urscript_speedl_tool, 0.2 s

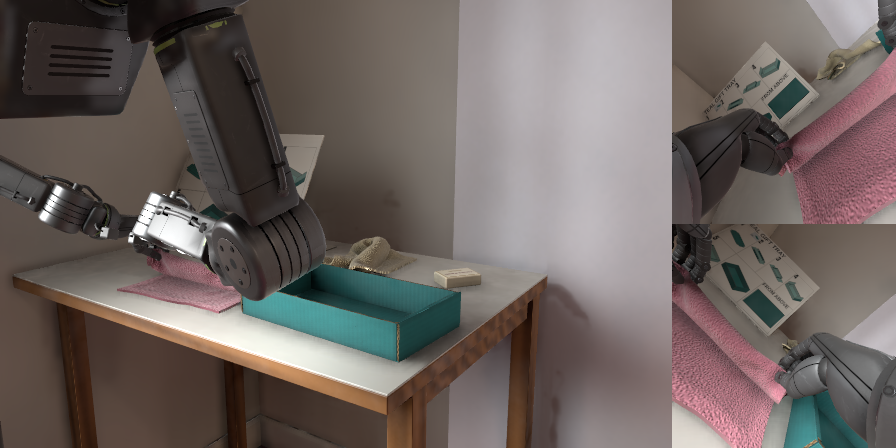R -191 284 1002, 19 90 39, 39 -43 82, 0, tips 14 41 101, 18 52 106, 3 49 106, -11 43 103, -23 44 91. L -345 289 1112, 25 91 35, -54 42 -73, 0, tips 15 -42 100, 18 -54 106, 2 -50 104, -10 -45 102, -23 -47 91. Base. Camera 1082, 0 20 98, 100 1 0

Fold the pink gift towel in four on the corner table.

speedl(in_tool([0.001, -0.060, 0.035, -0.04, -0.01, 0.01]), a=5) # right
rq_move(255) # right
set_thumb([0.000, 0.000, 0.000]) # right
set_index([0.000, 0.000, 0.000]) # right
set_middle([0.000, 0.000, 0.000]) # right
set_ring([0.000, 0.000, 0.000]) # right
set_little([0.000, 0.000, 0.000]) # right
speedl(in_tool([0.002, 0.057, 0.033, 0.06, 0.00, -0.03]), a=5) # left
rq_move(255) # left
set_thumb([0.000, 0.000, 0.000]) # left
set_index([0.000, 0.008, -0.002]) # left
set_middle([0.000, 0.000, 0.000]) # left
set_ring([0.000, 0.000, 0.000]) # left
set_little([0.000, 0.000, 0.000]) # left
set_base([0.000, 0.000, 0.00])
